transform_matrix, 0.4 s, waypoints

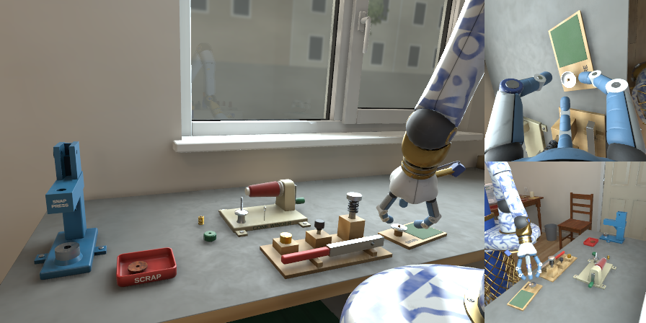R 360 -337 66, 30 -47 -83, -43 71 -56, 49, tips 0 -32 146, 28 17 146, -28 16 146. Base. Camera 58 356 325, 78 -59 -22, -60 -80 3
matrix: -0.852 -0.433 0.295 0.360 -0.524 0.709 -0.471 -0.337 -0.006 -0.556 -0.831 0.066; gripper: 0.049; thumb: 0.000 -0.032 0.146; index: 0.028 0.017 0.146; middle: -0.028 0.016 0.146
base: 0.000 0.000 0.000

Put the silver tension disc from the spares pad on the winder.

matrix: -0.852 -0.432 0.297 0.375 -0.524 0.709 -0.473 -0.354 -0.006 -0.558 -0.830 0.042; gripper: 0.041; thumb: 0.000 -0.027 0.146; index: 0.025 0.015 0.146; middle: -0.024 0.014 0.146
